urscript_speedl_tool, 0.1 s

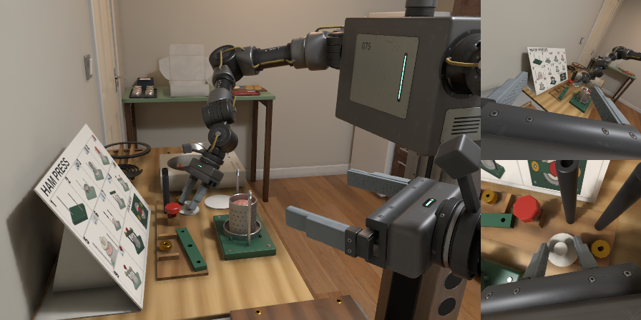R -140 488 989, -47 81 -37, -62 0 78, 44. L 105 185 394, -70 7 71, 71 -9 70, 110. Camera 1364, 1 34 94, 100 -2 0

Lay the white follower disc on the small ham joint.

speedl(in_tool([-0.002, 0.000, 0.004, 0.00, 0.00, 0.00]), a=5) # right
rq_move(225) # right
speedl(in_tool([0.000, 0.000, 0.000, 0.00, 0.00, 0.00]), a=5) # left
rq_move(0) # left
